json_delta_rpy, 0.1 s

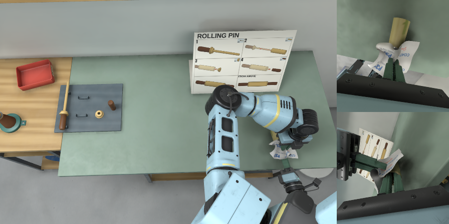R 406 126 41, 71 68 -18, 27 -51 -82, 7. L 425 144 69, -13 -14 -98, 69 -73 1, 3. Base. Camera -76 362 1097, 29 23 -93, 63 -78 0

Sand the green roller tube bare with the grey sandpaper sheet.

{"right": {"position": {"x": -0.6, "y": -0.2, "z": -0.6}, "rotation": {"roll": -0.1, "pitch": -0.6, "yaw": 0.3}, "grip": 0.20}, "left": {"position": {"x": 14.8, "y": 13.5, "z": -3.7}, "grip": 0.06}}
